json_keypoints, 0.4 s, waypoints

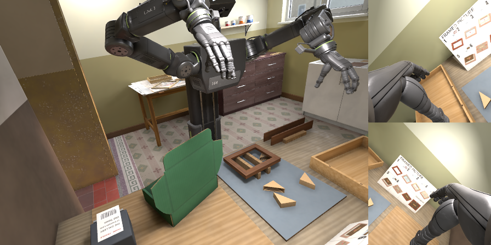R 492 -297 1333, 0 0 -100, 100 0 0, 81, tips 13 -10 103, 18 89 104, 3 90 105, -11 90 102, -24 88 86. L 562 114 1202, 0 0 -100, -100 0 0, 81, tips 13 10 103, 18 -89 104, 3 -90 105, -11 -90 102, -24 -88 86. Base. Camera 907 -598 1442, -82 37 -43, 46 88 -13
{"right": {"points": [492.4, -296.6, 1453.0, 441.8, -297.0, 1333.1, 542.4, -297.1, 1332.8], "thumb": [12.6, -10.4, 103.3], "index": [17.7, 89.0, 104.3], "middle": [3.3, 89.6, 105.3], "ring": [-10.5, 89.9, 102.2], "little": [-23.7, 87.8, 85.8]}, "left": {"points": [562.1, 114.2, 1321.7, 511.7, 113.6, 1201.7, 612.3, 113.6, 1201.6], "thumb": [12.7, 10.4, 103.3], "index": [17.7, -89.0, 104.3], "middle": [3.3, -89.5, 105.2], "ring": [-10.5, -90.1, 102.1], "little": [-23.6, -87.9, 85.7]}, "base": [0.0, 0.0, 0.000]}

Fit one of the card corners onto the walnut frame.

{"right": {"points": [493.0, -305.1, 1451.2, 442.5, -304.6, 1331.3, 543.1, -304.7, 1331.1]}, "left": {"points": [562.8, 106.5, 1322.0, 512.3, 106.8, 1202.1, 612.9, 106.9, 1201.9]}, "base": [-0.4, -1.7, -0.003]}
